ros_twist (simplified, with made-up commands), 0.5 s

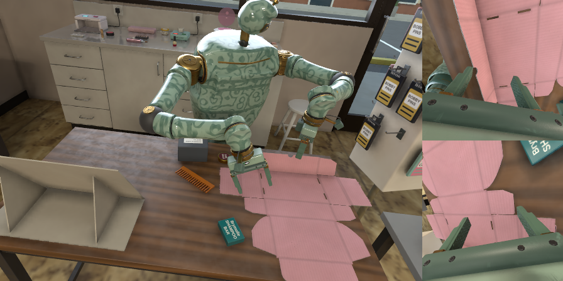R 597 -185 89, 30 31 -90, -35 -84 -41, 90. L 534 49 137, -4 -1 -100, 64 -77 -2, 74. Base. Camera 1077 -613 686, -73 38 -57, 41 91 8

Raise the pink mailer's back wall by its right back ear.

right_twist: {linear: {x: 0.020, y: -0.004, z: -0.041}, angular: {x: 0.00, y: 0.00, z: 0.00}}
right_gripper: {position: 0.090}
left_twist: {linear: {x: -0.033, y: 0.094, z: -0.073}, angular: {x: 0.03, y: -0.07, z: 0.70}}
left_gripper: {position: 0.074}
cmd_vel: {linear: {x: 0.000, y: 0.000}, angular: {z: 0.000}}
